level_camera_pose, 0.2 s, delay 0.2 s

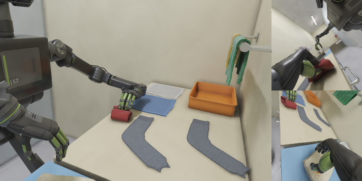R -222 349 431, 1 100 0, 93 -1 37, 48, tips 15 15 124, 21 78 126, 4 78 125, -13 79 121, -27 81 109. L -51 428 909, -32 61 -72, 26 79 55, 5, tips 14 -30 125, 22 -49 125, 4 -51 126, -13 -48 122, -28 -49 109. Base. Camera 1293, 2 34 94, 100 -5 0
R445587358501600500593499537048t500500500i500500500m500500500r500500500l500500500 L487607477468561428526579555005t500500500i500500500m500500500r500500500l500500500 B500500500

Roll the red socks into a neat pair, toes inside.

L488608478469562429527578556000t502480494i498508496m500506497r500500499
